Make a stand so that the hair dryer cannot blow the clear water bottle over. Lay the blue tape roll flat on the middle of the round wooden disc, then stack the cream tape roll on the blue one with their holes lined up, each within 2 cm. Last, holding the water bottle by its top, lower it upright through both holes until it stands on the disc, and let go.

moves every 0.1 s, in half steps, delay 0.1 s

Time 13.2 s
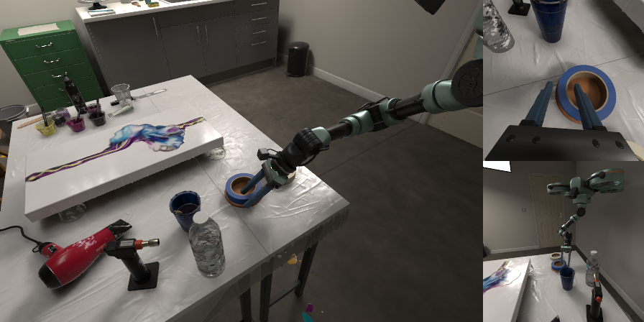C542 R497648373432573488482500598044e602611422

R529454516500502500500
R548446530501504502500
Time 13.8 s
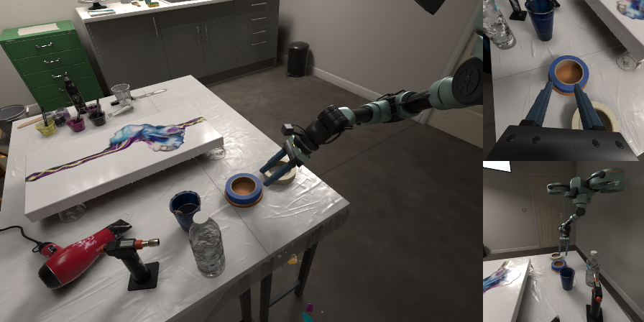C542 R515636386430571492488499599044e623607429

R563512549500506500500
R548518537500504500500
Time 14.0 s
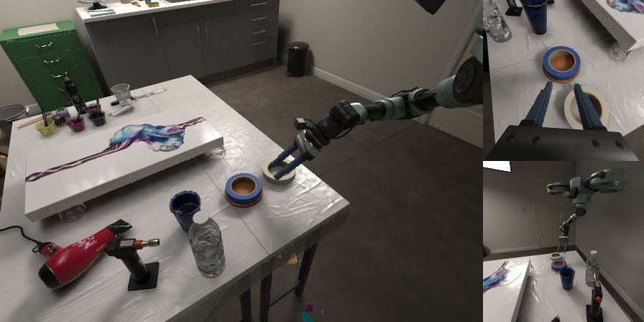C542 R522637392430571494490499600044e634605429

R529520522500504500500
R512518511
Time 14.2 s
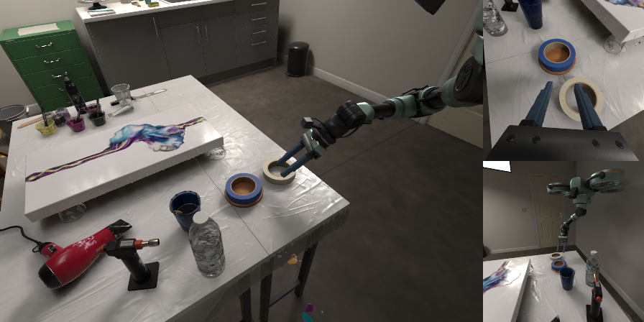C542 R526640395429570495492499600044e639604428

R503512503
hold
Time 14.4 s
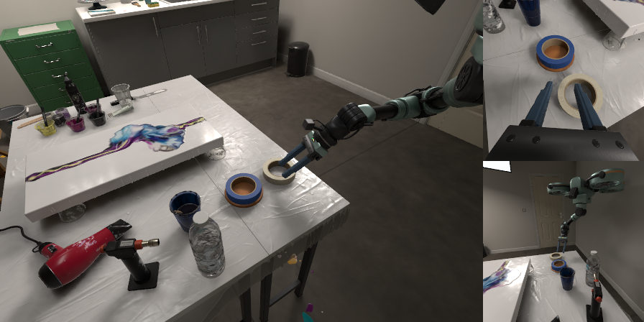C542 R526641395429571495492499600044e640605428

hold
hold
R499506498
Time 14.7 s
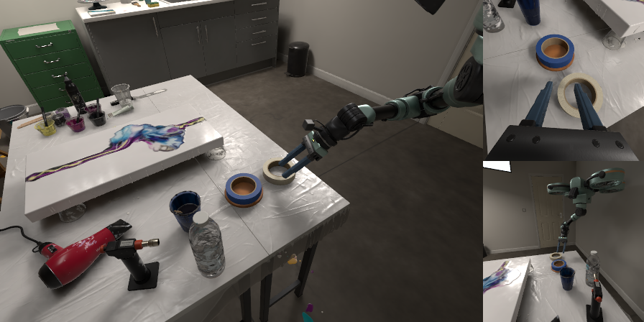C542 R526641395429571495492499600044e640605428

R497516499
R493528498498500501500
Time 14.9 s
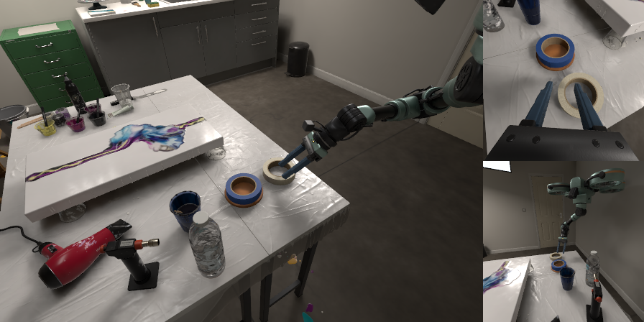C542 R526643395429571495492500600044e640605428

R491536499
R493536498
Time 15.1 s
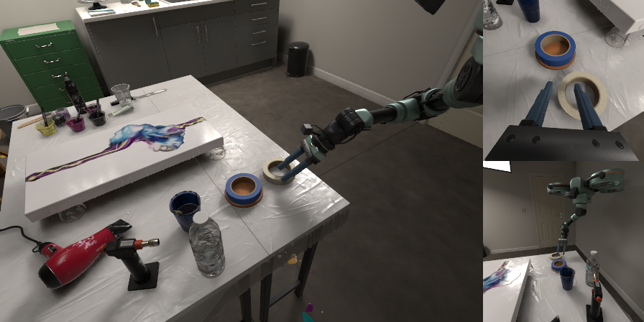C542 R525648395429570494492500600044e640606427

R494530500
R496520499
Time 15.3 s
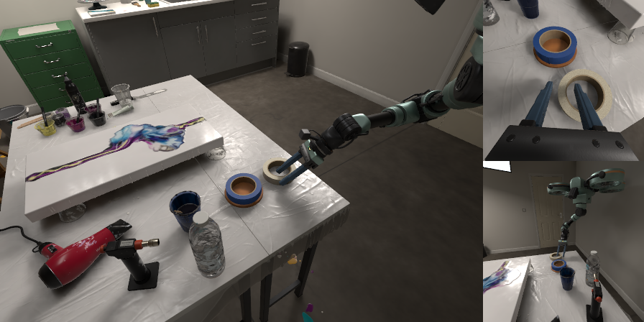C542 R524650394429570494492500600044e640608426

R497510499
R500504500
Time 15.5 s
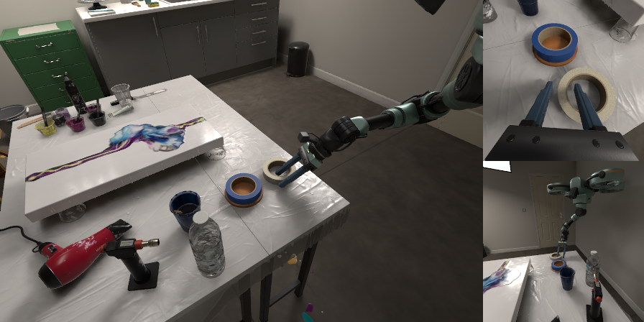C542 R524651394429570494492500600044e639608425

R500502500
hold
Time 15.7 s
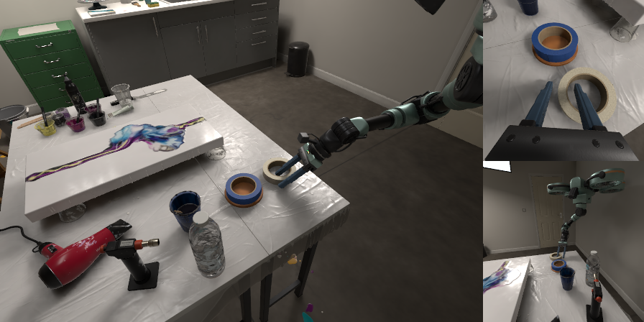C542 R524652394429570494492500600044e639608425

R500500500500500500460
R500500500500500500460
R500500500500500500460
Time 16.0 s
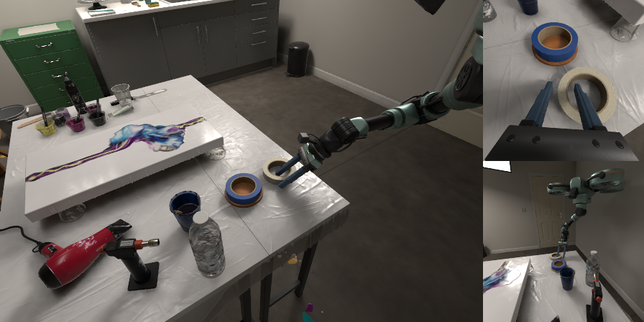C542 R524652394429570494492500600025e639608425

hold
hold
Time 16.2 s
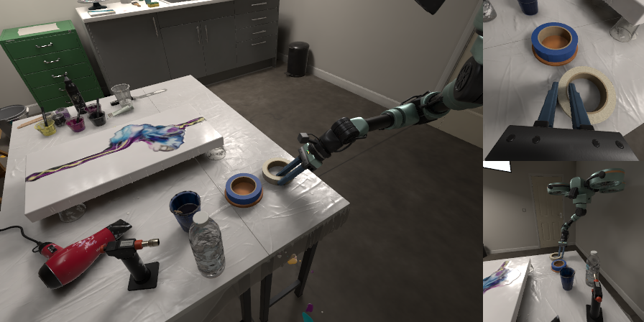C542 R524652394429570494492500600019e639608425

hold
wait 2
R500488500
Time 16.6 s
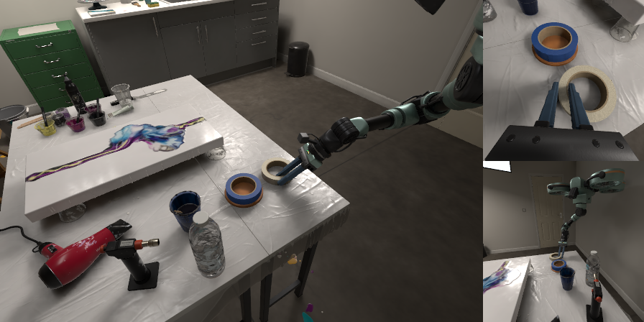C542 R524652394429570494492500600019e639608425

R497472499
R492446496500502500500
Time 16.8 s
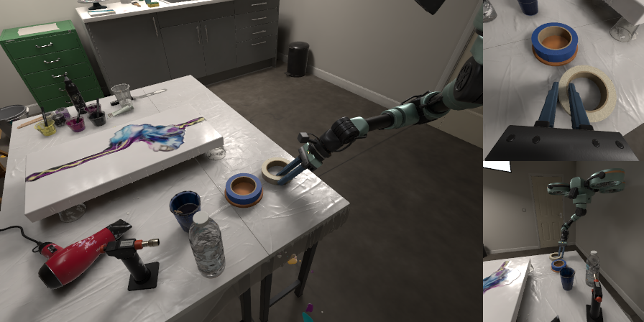C542 R524649394429571494492500600019e639608426

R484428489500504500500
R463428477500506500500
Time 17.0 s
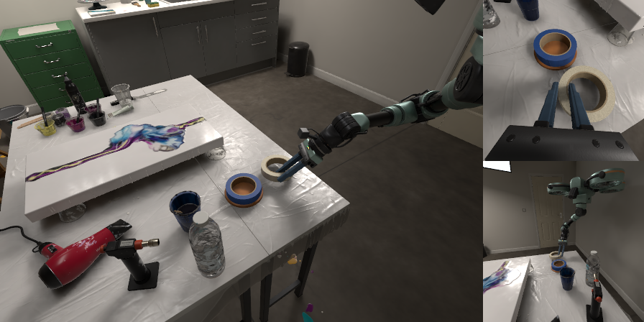C542 R522641393429571495494500600023e635607427

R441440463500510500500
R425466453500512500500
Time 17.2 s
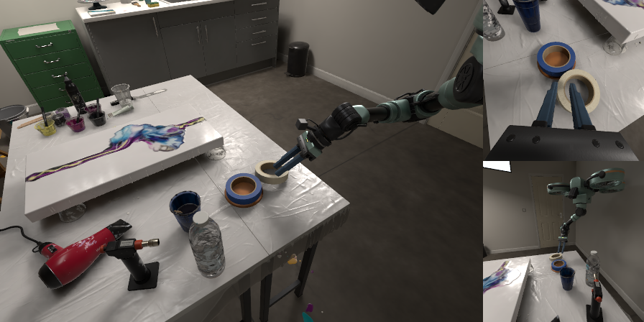C542 R516634389429571497497501600005e624609427

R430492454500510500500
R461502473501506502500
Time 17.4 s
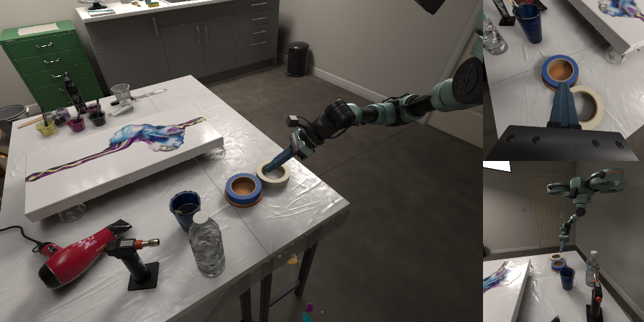C542 R509633385430571499500501600000e612612424

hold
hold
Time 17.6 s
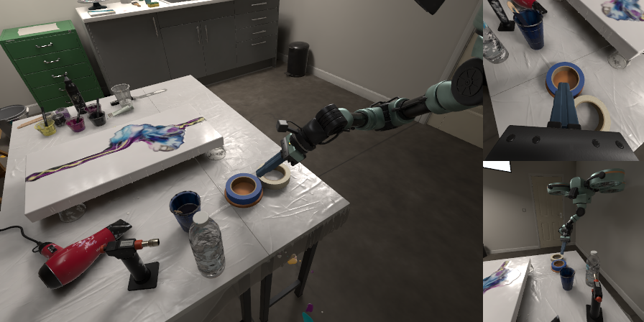C542 R506633383429571501502501600000e611612423

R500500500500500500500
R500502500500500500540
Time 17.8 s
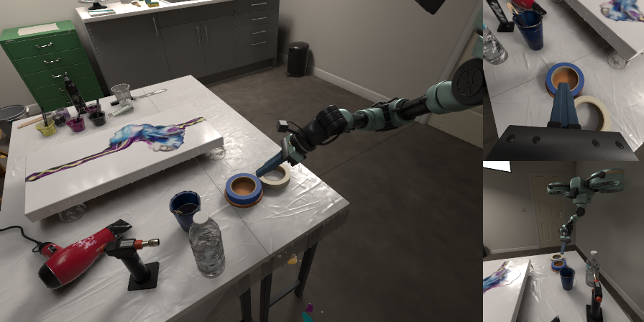C542 R507633383429571501502501600000e611612423

R509506503500496500540
R522510509500494500539
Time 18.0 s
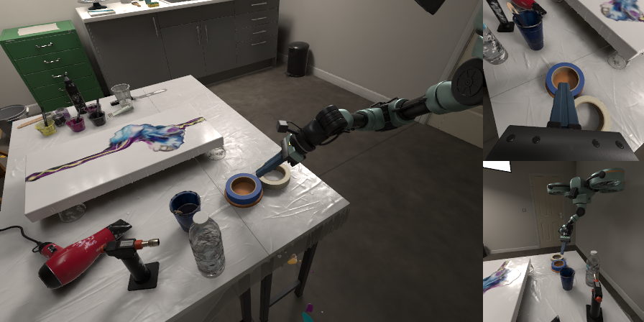C542 R507633383429571501502501600012e612612423

R539520516500488500500
R551528521500484500500
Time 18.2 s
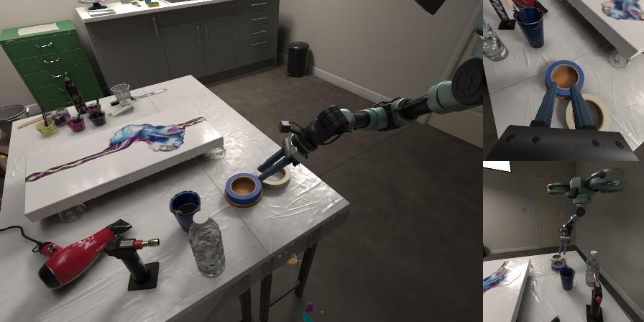C542 R510635384429570499499500600041e618612425

R552526523500484500500
R544522519500486500500
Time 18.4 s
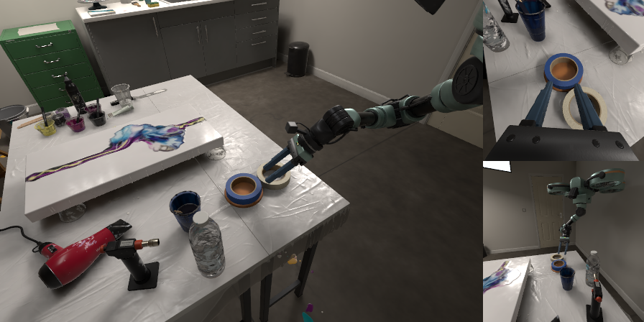C542 R516638387429570494492500600044e628609427

R530516513500490500500
R518510509500494500500
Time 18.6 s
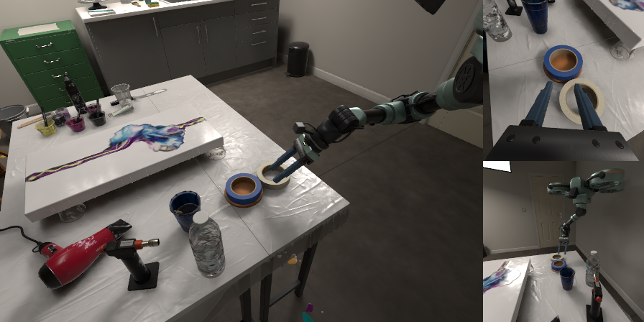C542 R521640389429570491487500599044e633607428

R509506503
hold
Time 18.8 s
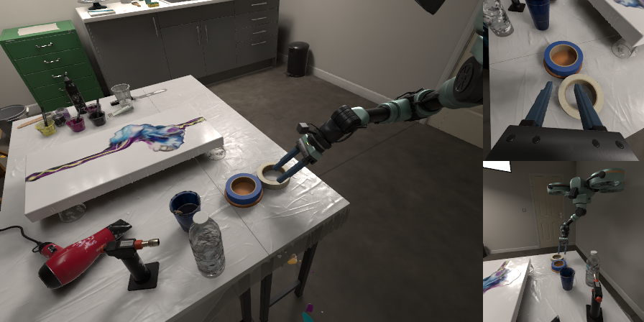C542 R522641390429570490486500599044e635606428

hold
hold
R498506501
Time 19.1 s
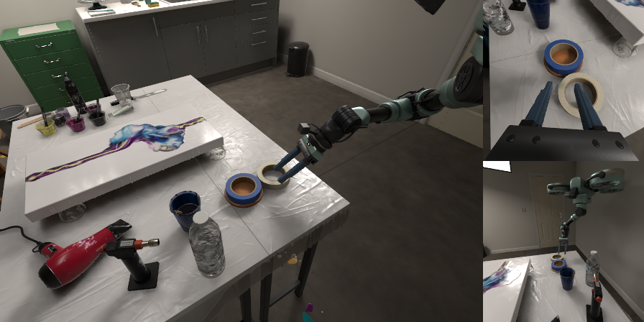C542 R522641390429570490486500599044e635606428

R496516499
R493528498
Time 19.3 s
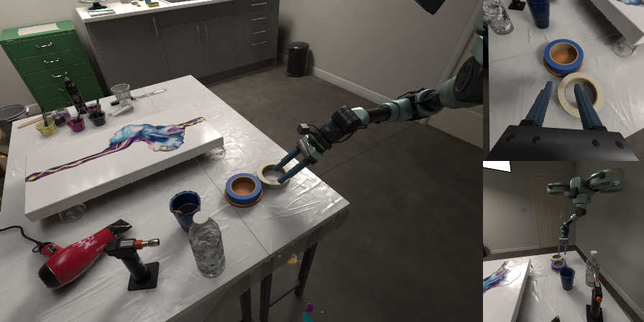C542 R521643390429570490486500599044e635607428

R491538499502500499500
R491536499
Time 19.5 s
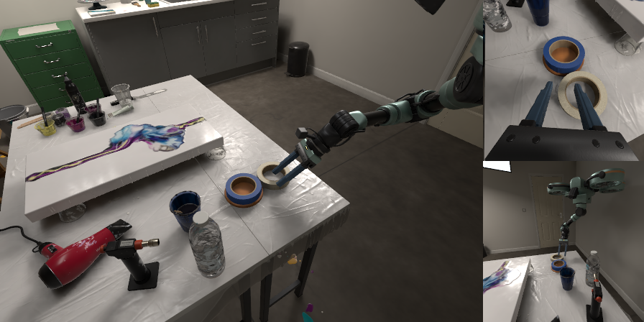C542 R521647390430570490486500599044e634608427

R493528498
R496520499
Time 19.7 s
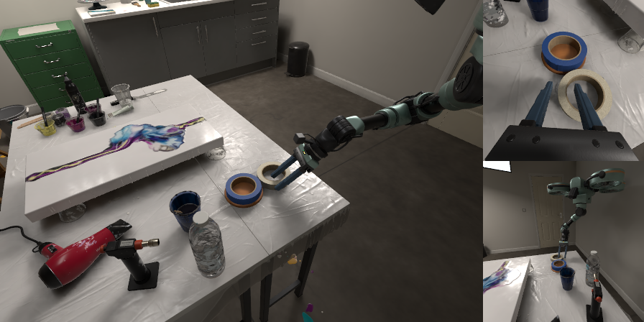C542 R520650389430570490486499599044e634609426

R497512499
hold
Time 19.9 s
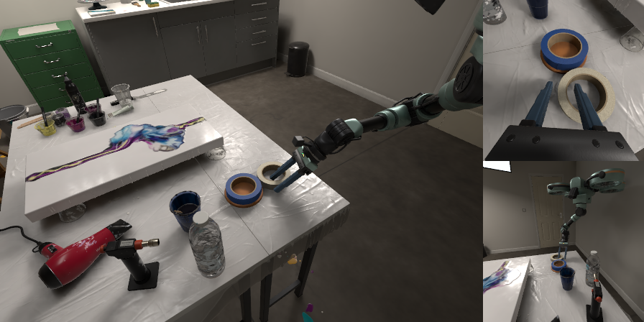C542 R519652389430570490486499599044e633610425

hold
R500500500500500500460
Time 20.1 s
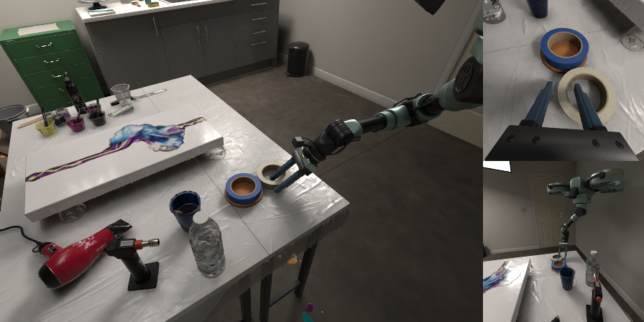C542 R519652389430570490486499599044e633610425

R500500500500500500460
R500500500500500500460
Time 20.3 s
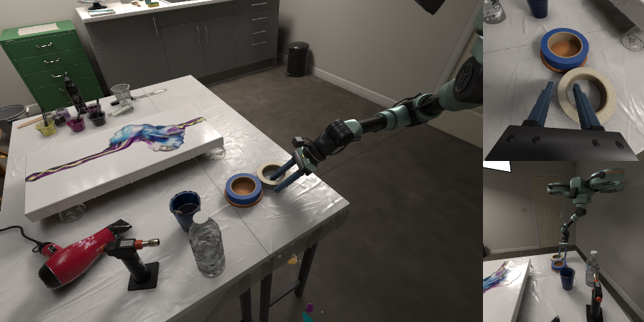C542 R519652389430570490486499599019e633610425

hold
hold
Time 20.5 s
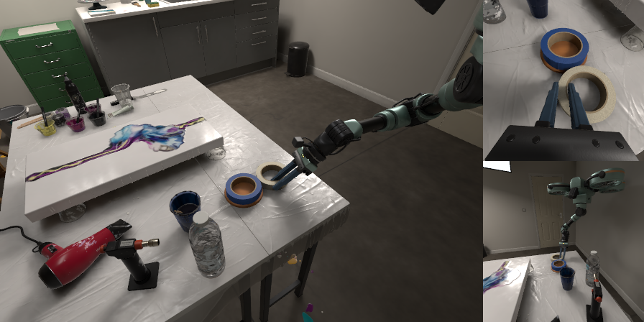C542 R519652389430570490486500599018e633610425

hold
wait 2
R503490501
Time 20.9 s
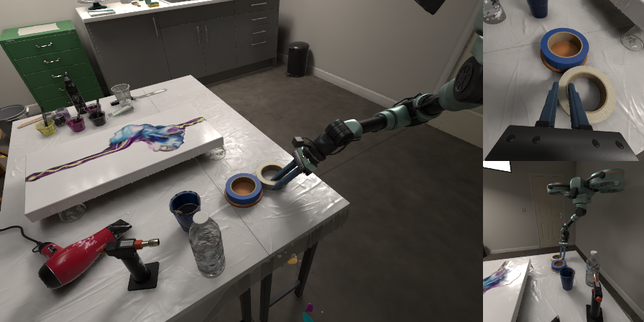C542 R519652389430570490486500599018e633610425

R503476503
R501452502500502500500
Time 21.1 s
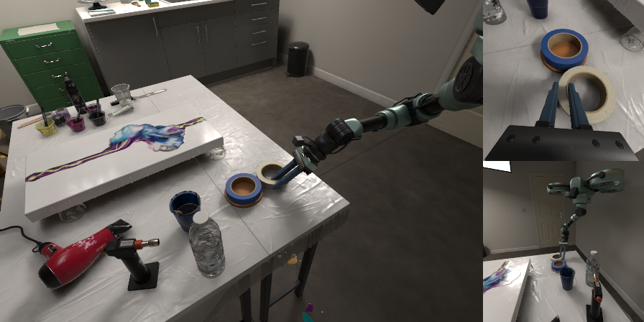C542 R520648390430571490486500599018e634609426

R495434497500506500500
R471434484500510500500
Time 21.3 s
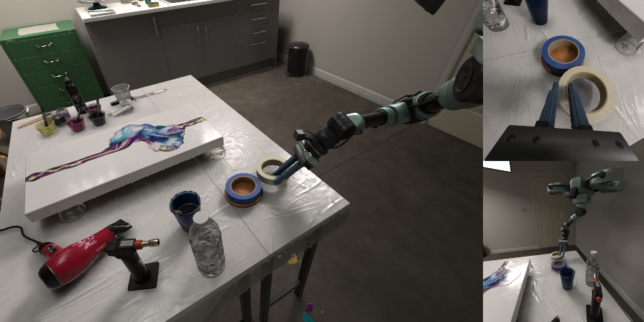C542 R519640389430571492489500599018e631608427

R444444470500514500500
R426466462500518500500
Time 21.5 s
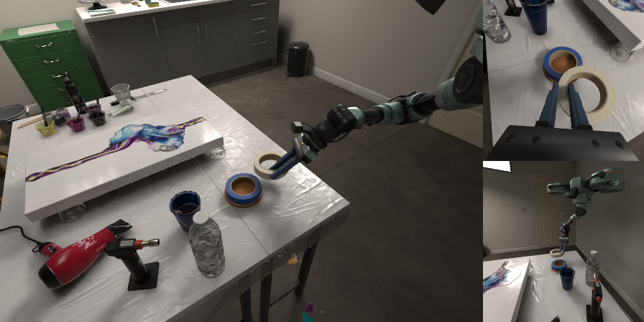C542 R513636386430571495493500600018e621611426

R420486457501520502500
R425500458501518502500
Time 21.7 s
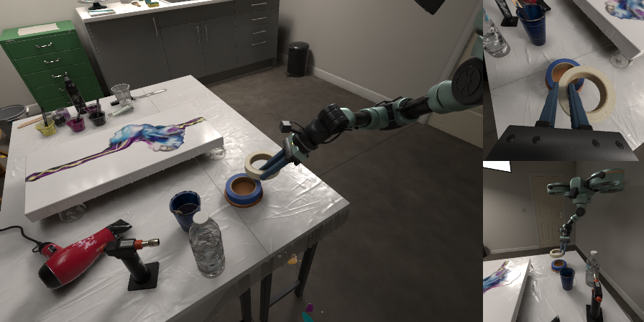C542 R503634380430571501502500600018e608613421

R430508462501514502500e415500465
R444516470501512502500e432484485
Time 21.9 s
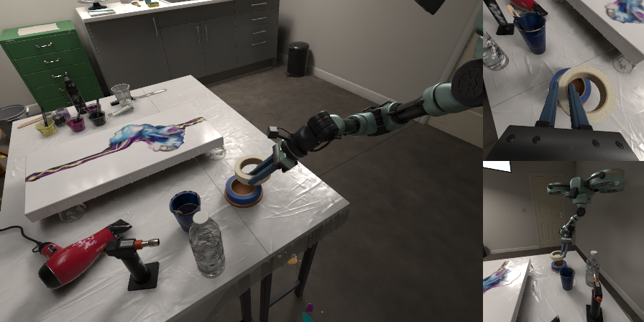C542 R497635377430571504506500600018e599613417

R461522479501510502500e449470505
R480520490501506502500e468468513
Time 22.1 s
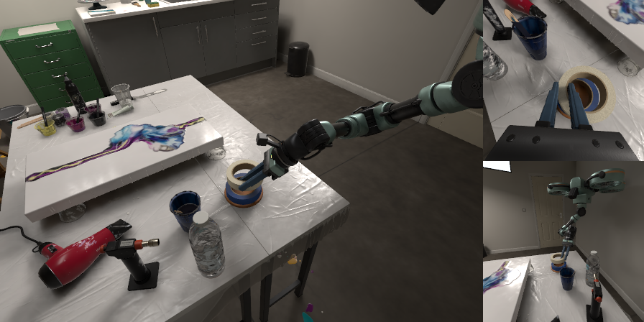C542 R492638374430571508511500599018e593610417

R491516497501504502500e483476512
R498508501500502500500e492488507
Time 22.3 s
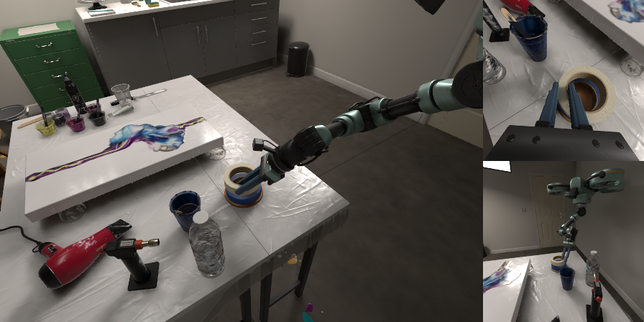C542 R491639374429570509512500599018e591608419

R500502500
hold
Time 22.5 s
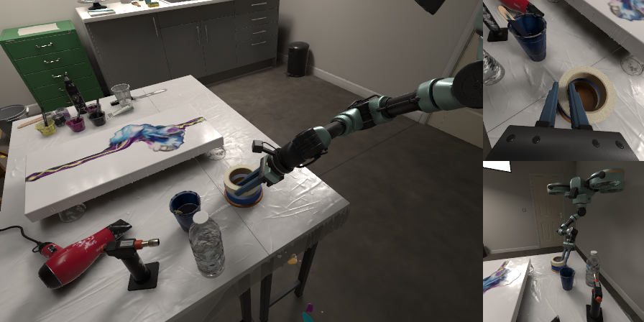C542 R491639374430571508512500599018e590607419

hold
R503504501e502494506
R505508503e501490510
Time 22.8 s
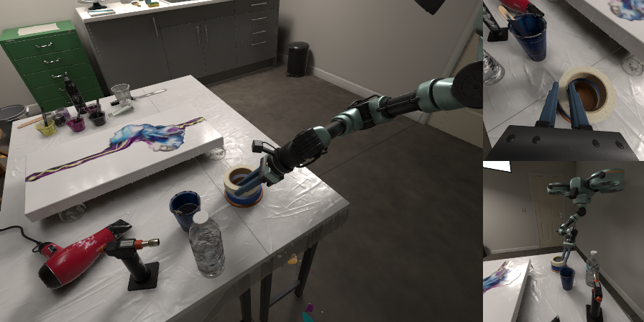C542 R491640374430571508512500599018e590607420

R504512501e498486513
R504514501e496484512
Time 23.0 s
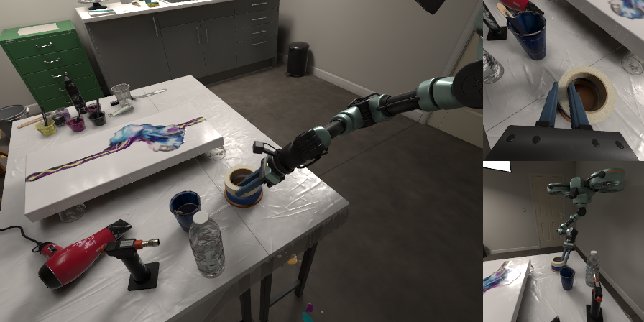C542 R492641374430571508512500599018e590605421

R502512499e497486509
R500508500500500500526e497492505
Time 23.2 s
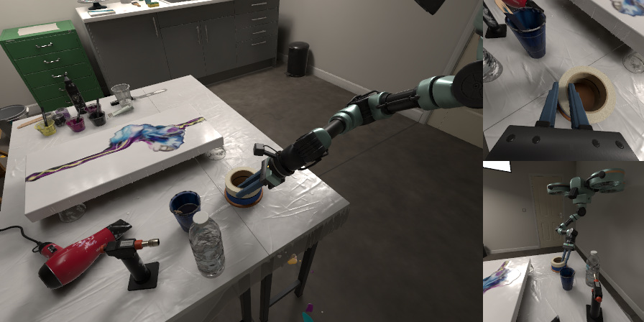C542 R492643374430571508512500599018e590604422

Re499496503
hold
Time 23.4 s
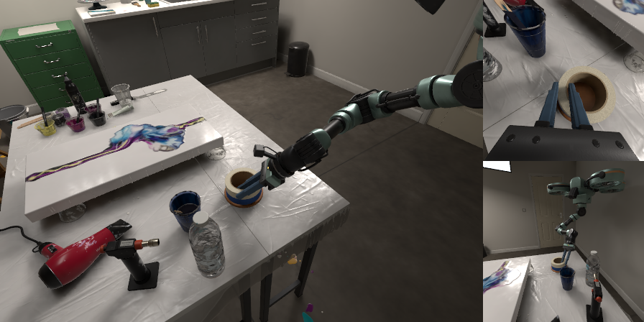C542 R492643374430571508512500599034e590603422

hold
hold
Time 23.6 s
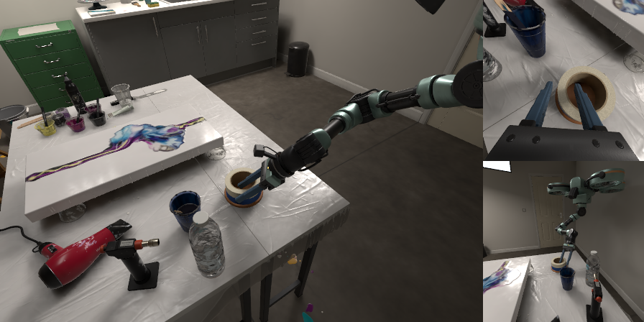C542 R492643374430571508512500599044e590603422

hold
R504488499
R506472494
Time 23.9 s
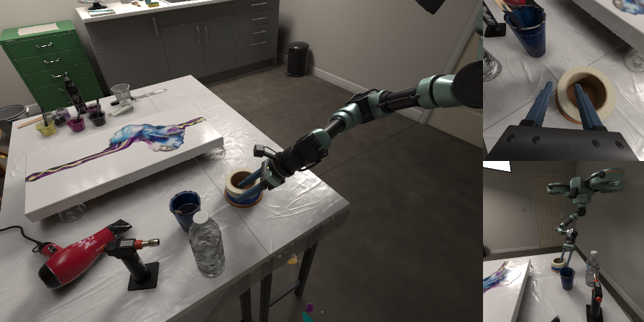C542 R493641374430571509512500599044e590603422

R504450482501498502500
R501432466501492502500
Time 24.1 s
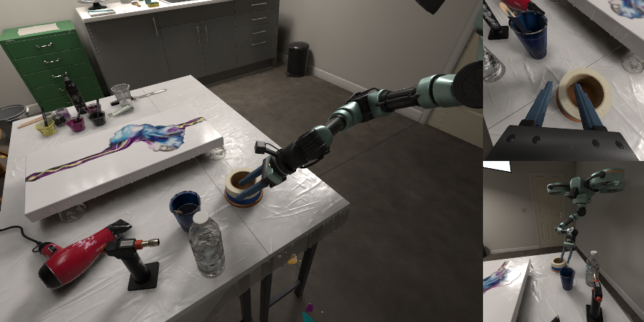C542 R493635371429570507510500599044e588602423

R495422447501486502500
R488422432499480503507
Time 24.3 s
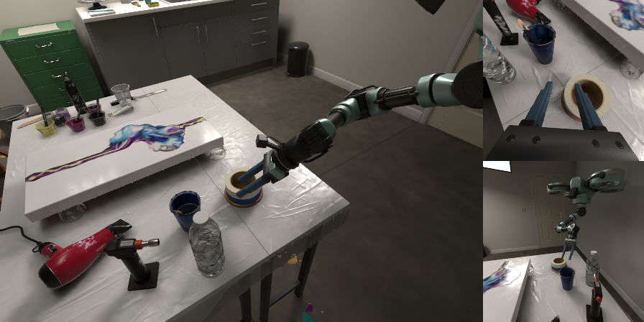C542 R492626364428569503504500600044e584598422

R483428424499478503500
R480430420501478502507
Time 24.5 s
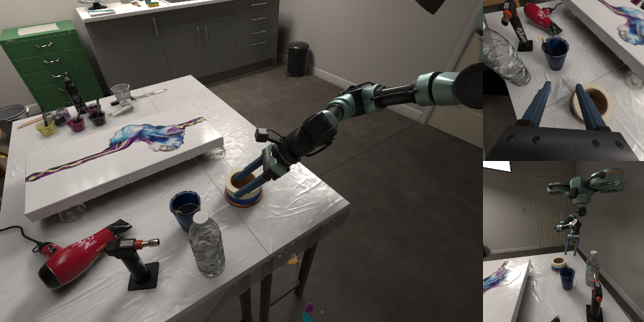C542 R490618356428569497496500600057e578595420

R476434417499478504500
R474440416499478504507
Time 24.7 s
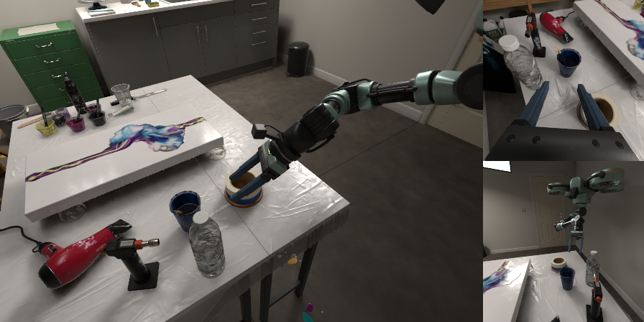C542 R487611347427568491487500599063e571590416

R473444418499480503500e447456463
R474448422499480503500
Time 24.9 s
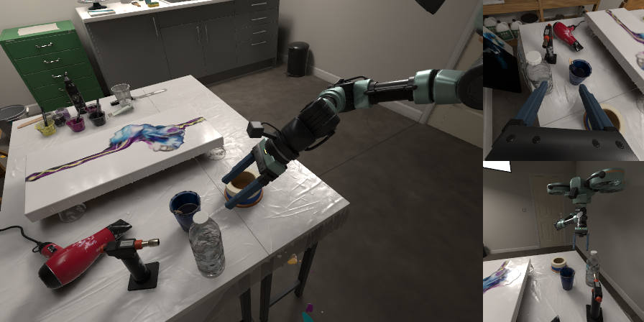C542 R484605338428567485480500598064e565586412

R478458434499484504500
R483468449499488503500
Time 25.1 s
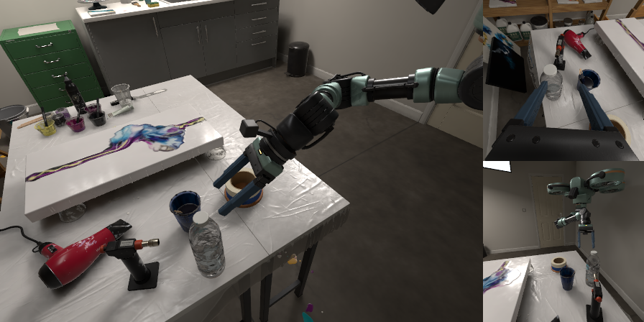C542 R482601331428567481474500597064e561582408

R489478466499490503500
R493486479
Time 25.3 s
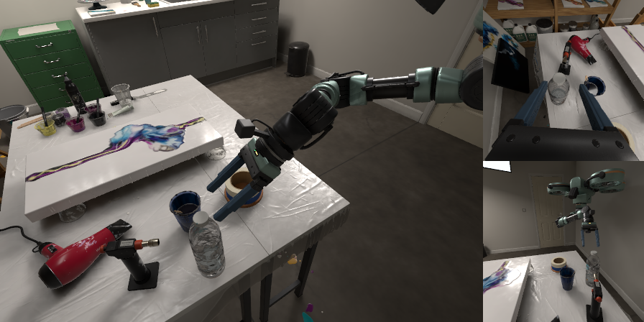C542 R481599328428566479472500596064e559580406

R497494491
hold
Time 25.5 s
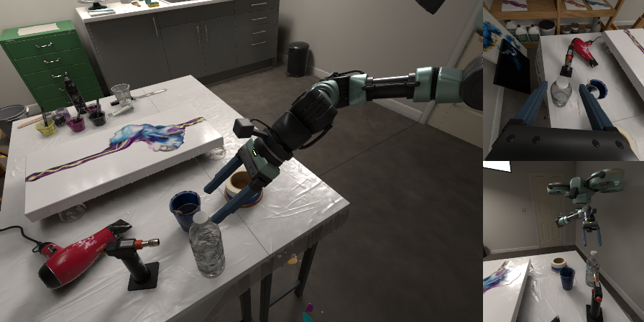C542 R481598327428566478471500596064e558580405

hold
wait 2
R495506497500498500500
